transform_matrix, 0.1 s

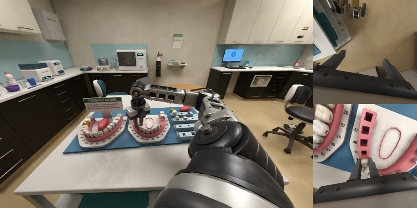R 407 -407 925, 13 -5 -99, -35 -94 0, 21. L 377 298 1240, 0 0 -100, 0 100 0, 110. Base. Head -58 28. Camera 88 -77 1288, 47 -75 -47, -85 -53 0
right matrix: 0.926 -0.353 0.131 0.407 -0.350 -0.936 -0.045 -0.407 0.138 -0.004 -0.990 0.925; gripper: 0.021
left matrix: -1.000 -0.001 0.000 0.377 -0.001 1.000 0.000 0.298 0.000 0.000 -1.000 1.240; gripper: 0.110
base: 0.000 0.000 0.000
head: -1.014 0.488

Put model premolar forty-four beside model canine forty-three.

right matrix: 0.926 -0.353 0.130 0.407 -0.350 -0.936 -0.045 -0.407 0.138 -0.004 -0.990 0.916; gripper: 0.000
left matrix: -1.000 -0.001 0.001 0.377 -0.001 1.000 0.000 0.298 -0.001 0.000 -1.000 1.240
head: -1.013 0.488
